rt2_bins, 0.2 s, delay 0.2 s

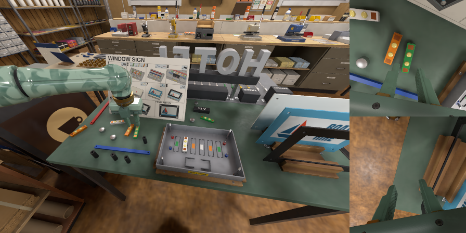R 277 -500 143, 1 0 -100, 93 36 0, 40. L 529 182 69, 0 0 -100, 3 -100 0, 30. Base. Head 0 44. Camera 182 0 447, 72 0 -70, 0 -100 0

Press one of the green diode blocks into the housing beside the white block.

0 128 128 128 128 128 128 163 128 128 128 128 128 128 186 128 128 128 128 128
